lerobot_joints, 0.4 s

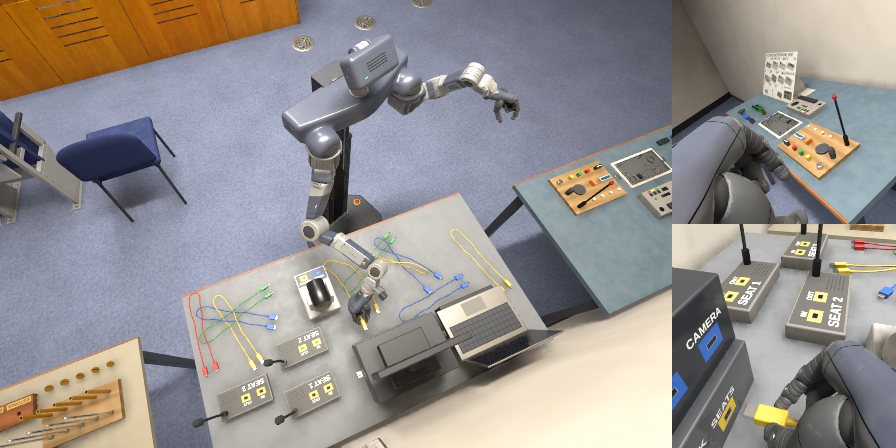R joints 49 40 -66 70 -12 -83 137, 572 -447 77, 57 -17 -81, -35 -94 -4, 3, tips 16 35 124, 16 61 125, 7 45 63, -10 43 56, -22 42 51. L joints 90 68 -43 121 48 -93 53, 412 469 431, 47 3 -88, -61 -72 -34, 17, tips 15 -24 124, 15 -69 125, 6 -44 74, -10 -40 66, -21 -39 59. Torso joints 664. Base. Camera 671 -679 1477, -32 28 -90, 67 74 0
{"right_j1.pos": 49.4, "right_j2.pos": 39.9, "right_j3.pos": -65.9, "right_j4.pos": 70.4, "right_j5.pos": -11.8, "right_j6.pos": -82.7, "right_j7.pos": 137.2, "right_grip.pos": 3, "right_thumb_x.pos": 15.5, "right_thumb_y.pos": 34.6, "right_thumb_z.pos": 124.1, "right_index_x.pos": 15.5, "right_index_y.pos": 60.5, "right_index_z.pos": 125.3, "right_middle_x.pos": 6.9, "right_middle_y.pos": 45.1, "right_middle_z.pos": 63.0, "right_ring_x.pos": -10.1, "right_ring_y.pos": 42.6, "right_ring_z.pos": 55.9, "right_little_x.pos": -21.7, "right_little_y.pos": 41.5, "right_little_z.pos": 51.3, "left_j1.pos": 90.4, "left_j2.pos": 68.3, "left_j3.pos": -43.0, "left_j4.pos": 120.9, "left_j5.pos": 48.3, "left_j6.pos": -93.5, "left_j7.pos": 52.6, "left_grip.pos": 18, "left_thumb_x.pos": 14.8, "left_thumb_y.pos": -24.3, "left_thumb_z.pos": 124.3, "left_index_x.pos": 15.1, "left_index_y.pos": -69.2, "left_index_z.pos": 125.2, "left_middle_x.pos": 6.4, "left_middle_y.pos": -43.6, "left_middle_z.pos": 74.0, "left_ring_x.pos": -9.8, "left_ring_y.pos": -40.0, "left_ring_z.pos": 65.9, "left_little_x.pos": -21.4, "left_little_y.pos": -39.0, "left_little_z.pos": 59.3, "t1.pos": 663.9, "forward.pos": 0.0, "left.pos": 0.0, "turn_left.pos": 0.0}

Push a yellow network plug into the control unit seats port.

{"right_j1.pos": 46.6, "right_j2.pos": 39.5, "right_j3.pos": -67.2, "right_j4.pos": 61.4, "right_j5.pos": -15.5, "right_j6.pos": -76.0, "right_j7.pos": 142.4, "right_grip.pos": 0, "right_thumb_x.pos": 17.6, "right_thumb_y.pos": 54.2, "right_thumb_z.pos": 117.0, "right_index_x.pos": 19.1, "right_index_y.pos": 40.4, "right_index_z.pos": 117.3, "right_middle_x.pos": 6.8, "right_middle_y.pos": 44.7, "right_middle_z.pos": 63.2, "right_ring_x.pos": -10.4, "right_ring_y.pos": 42.8, "right_ring_z.pos": 55.8, "right_little_x.pos": -21.3, "right_little_y.pos": 41.3, "right_little_z.pos": 51.8, "left_j1.pos": 90.5, "left_j2.pos": 68.4, "left_j3.pos": -42.9, "left_j4.pos": 120.9, "left_j5.pos": 48.4, "left_j6.pos": -93.6, "left_j7.pos": 52.6, "left_grip.pos": 18, "left_thumb_x.pos": 14.8, "left_thumb_y.pos": -24.0, "left_thumb_z.pos": 124.4, "left_index_x.pos": 15.0, "left_index_y.pos": -69.5, "left_index_z.pos": 125.2, "left_middle_x.pos": 6.3, "left_middle_y.pos": -43.8, "left_middle_z.pos": 73.8, "left_ring_x.pos": -9.9, "left_ring_y.pos": -40.2, "left_ring_z.pos": 65.8, "left_little_x.pos": -21.4, "left_little_y.pos": -39.4, "left_little_z.pos": 59.0, "t1.pos": 663.3, "forward.pos": 0.0, "left.pos": -0.1, "turn_left.pos": 0.0}
